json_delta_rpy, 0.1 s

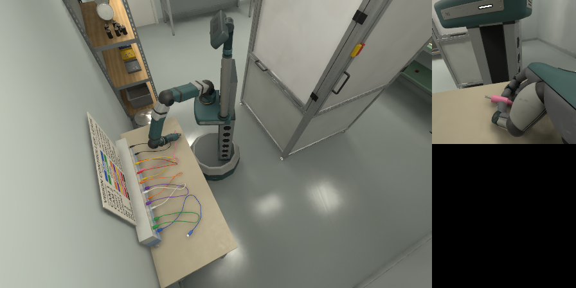R 314 183 -1, -5 -75 -66, -100 2 5, 2, tips 18 34 106, 19 57 107, 7 44 70. Base. Camera 31 1108 1283, -2 -54 -84, -100 3 1

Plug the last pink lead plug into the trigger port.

{"arm": {"grip": 0.00, "middle": {"middle_x": 0.0, "middle_y": 0.1, "middle_z": -1.7}}}
